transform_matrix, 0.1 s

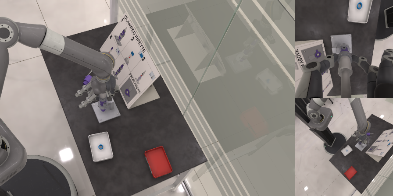R 593 -27 173, 0 0 -100, -90 44 0, 38, tips 0 -29 175, 30 120 162, 0 33 177, -30 123 158. Camera 128 -599 1555, 39 27 -88, 72 -69 11
matrix: -0.438 -0.899 -0.004 0.593 -0.899 0.438 -0.001 -0.027 0.003 0.003 -1.000 0.173; gripper: 0.038; thumb: 0.000 -0.029 0.175; index: 0.030 0.120 0.162; middle: 0.000 0.033 0.177; ring: -0.030 0.123 0.158

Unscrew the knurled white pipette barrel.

matrix: -0.402 -0.916 -0.004 0.593 -0.916 0.402 -0.001 -0.027 0.003 0.003 -1.000 0.173; gripper: 0.022; thumb: 0.000 -0.004 0.165; index: 0.030 0.113 0.167; middle: 0.000 -0.004 0.162; ring: -0.030 0.115 0.166
